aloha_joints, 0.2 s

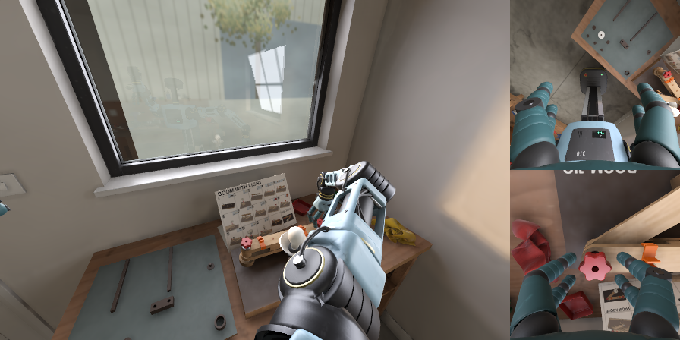R joints 49 108 -103 53 -44 60 65, 101 -770 957, 0 0 -100, 70 72 0, 55, tips 19 -33 131, 19 38 131, -19 38 131, -19 -38 131. L joints 139 -9 -109 35 -40 115 -43, 447 -21 1402, 0 0 -100, 0 -100 0, 112, tips 19 66 131, 19 -66 131, -19 -66 131, -19 66 131. Torso joints 792. Base. Camera 94 -86 1524, 41 -80 -44, -89 -46 0
[2.425, -0.164, -1.904, 0.602, -0.696, 2.009, -0.748, 1.00, 0.019, 0.066, 0.131, 0.019, -0.066, 0.131, -0.019, -0.066, 0.131, -0.019, 0.066, 0.131, 0.858, 1.886, -1.795, 0.931, -0.766, 1.046, 1.133, 0.49, 0.019, -0.033, 0.131, 0.019, 0.038, 0.131, -0.019, 0.038, 0.131, -0.019, -0.038, 0.131, 0.792, 0.000, 0.000, 0.000]

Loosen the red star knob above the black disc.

[2.425, -0.165, -1.904, 0.602, -0.696, 2.010, -0.748, 1.00, 0.019, 0.066, 0.131, 0.019, -0.066, 0.131, -0.019, -0.066, 0.131, -0.019, 0.066, 0.131, 0.863, 1.874, -1.816, 0.922, -0.752, 1.036, 1.125, 0.41, 0.019, -0.028, 0.131, 0.019, 0.033, 0.131, -0.019, 0.033, 0.131, -0.019, -0.033, 0.131, 0.792, 0.000, 0.000, 0.000]
